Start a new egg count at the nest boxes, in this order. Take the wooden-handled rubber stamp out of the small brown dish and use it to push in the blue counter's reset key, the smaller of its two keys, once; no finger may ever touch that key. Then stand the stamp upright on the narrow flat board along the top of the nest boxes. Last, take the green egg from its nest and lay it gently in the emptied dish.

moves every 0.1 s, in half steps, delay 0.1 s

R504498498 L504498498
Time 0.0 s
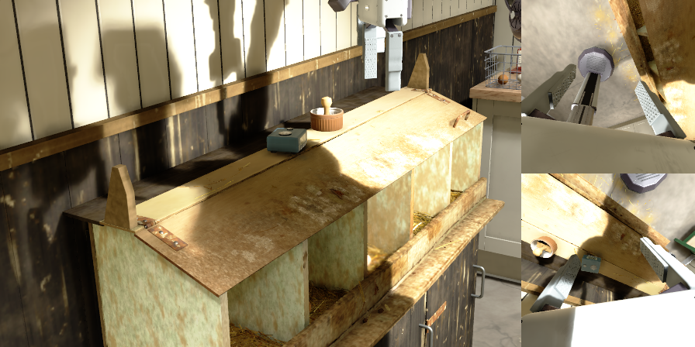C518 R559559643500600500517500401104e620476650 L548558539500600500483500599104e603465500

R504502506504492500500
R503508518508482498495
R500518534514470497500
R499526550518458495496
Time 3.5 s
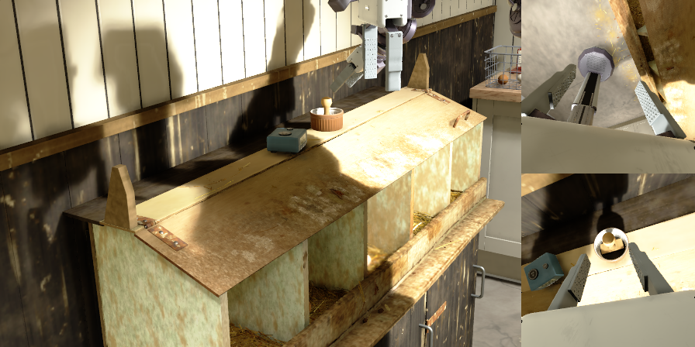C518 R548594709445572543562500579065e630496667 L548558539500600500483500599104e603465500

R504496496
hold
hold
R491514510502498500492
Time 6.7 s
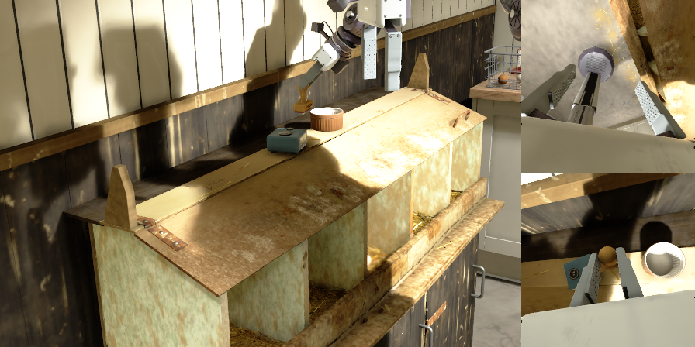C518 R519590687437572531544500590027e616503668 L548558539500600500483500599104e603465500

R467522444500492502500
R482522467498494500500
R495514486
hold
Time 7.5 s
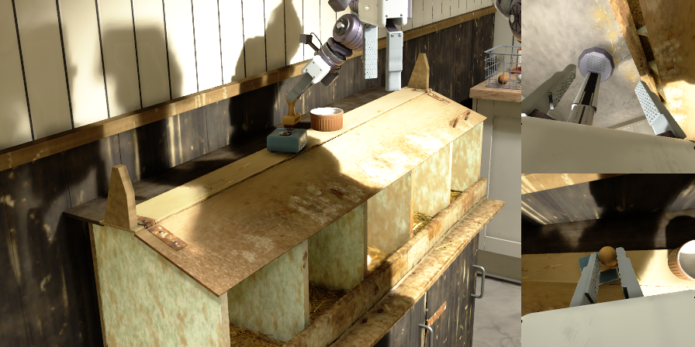C518 R514595679436572528540501591027e612508669 L548558539500600500483500599104e603464500

hold
hold
R504500498
R504504498
R504508496
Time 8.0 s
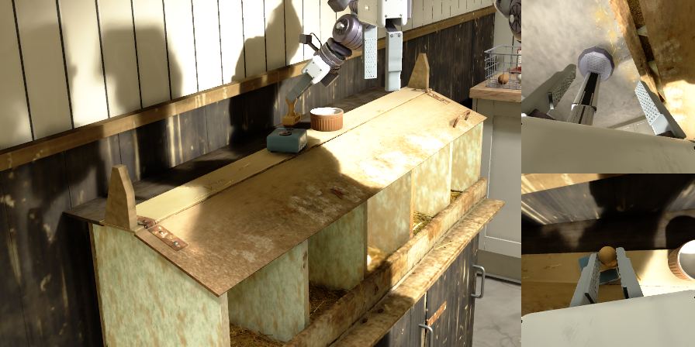C518 R514595679436572528540501591027e611509669 L548558539500600500483500599104e603465500

R502508498
R502508498
R502508498
R504510498
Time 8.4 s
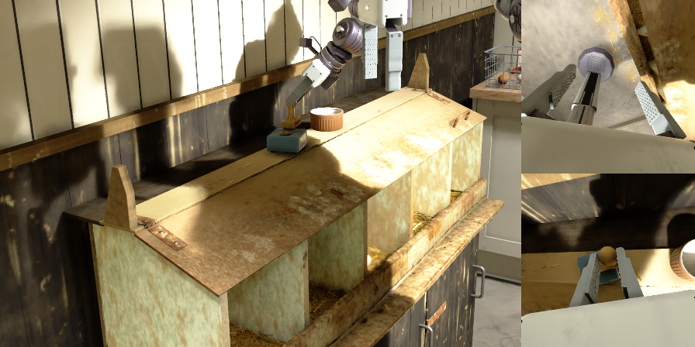C518 R513598679436572528540501591027e611510670 L548558539500600500483500599104e603464500

R504496498
hold
hold
hold
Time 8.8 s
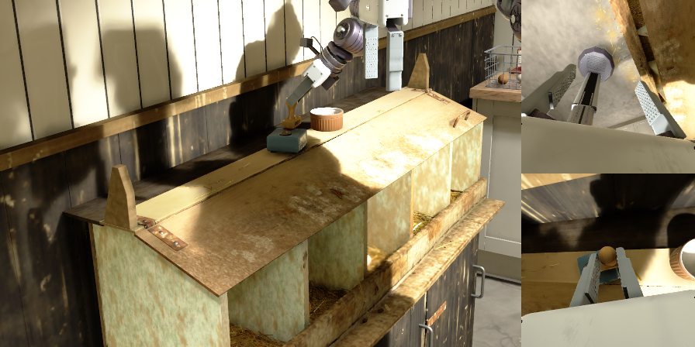C518 R514597679436572528540501591027e611510670 L548558539500600500483500599104e603465500

hold
hold
R504486498
R504478498502500500500
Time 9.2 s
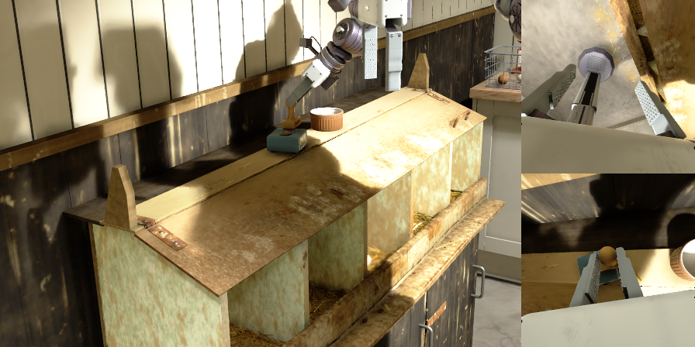C518 R514597679436572528540501591027e611510670 L548558539500600500483500599104e603465500

R502480498
hold
R504496496
hold
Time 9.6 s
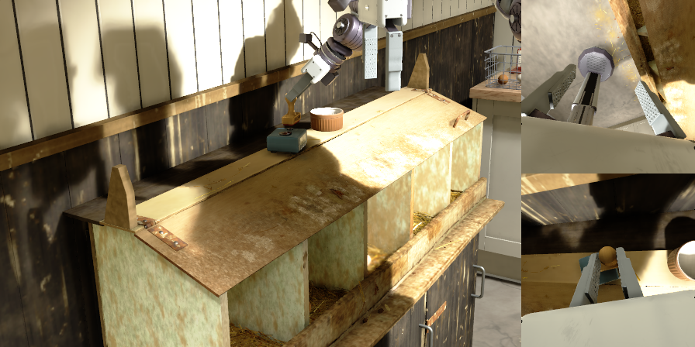C518 R514595679436571528540500591027e612508669 L548558539500600500483500599104e603465500

R502496494
R491496479
R479496457
R464494434
R455492417e430494472
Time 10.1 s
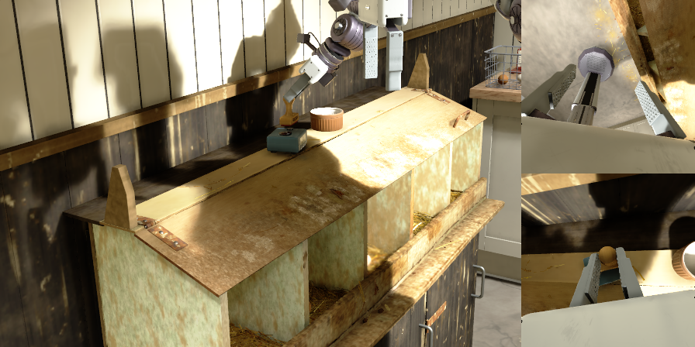C518 R510594674436571528540500591027e606510668 L548558539500600500483500599104e603464500

R451492409e415472453
R449494405e409466441
R455508411e410476437
R461524422498498502500
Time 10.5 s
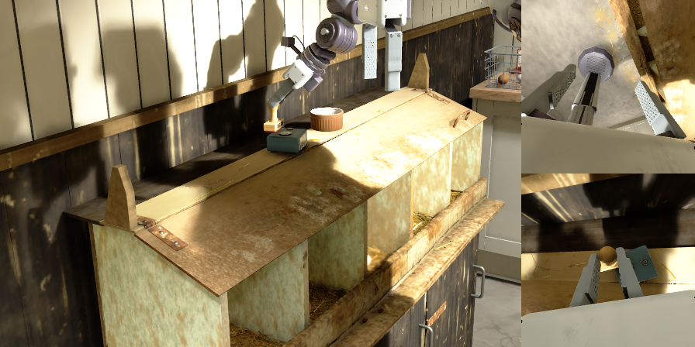C518 R499594656436571529541499591027e588504657 L548558539500600500483500599104e603465500

R477546451
R493560482
R504550500
R506532500
